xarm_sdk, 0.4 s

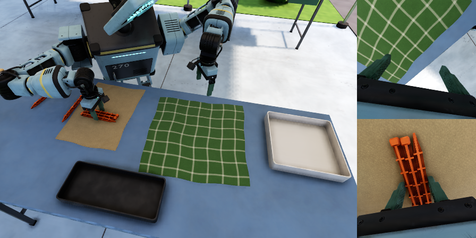R 387 -208 18, 1 1 -100, 84 -55 0, 51. L 482 287 149, 0 0 -100, -100 0 0, 110. Base. Camera 1120 -78 750, -60 23 -76, 33 94 3
right.set_servo_cartesian([387.5, -207.9, 18.5, 179.9, -0.5, 56.8])
right.set_gripper_position(391)
left.set_servo_cartesian([482.2, 286.8, 148.5, 180.0, 0.3, -90.0])
left.set_gripper_position(850)
base.move(0.0, 0.0, 0.0)

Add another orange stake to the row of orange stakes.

right.set_servo_cartesian([387.7, -207.0, 25.4, 179.8, -0.5, 56.8])
right.set_gripper_position(430)
base.move(0.0, 0.1, 0.0)
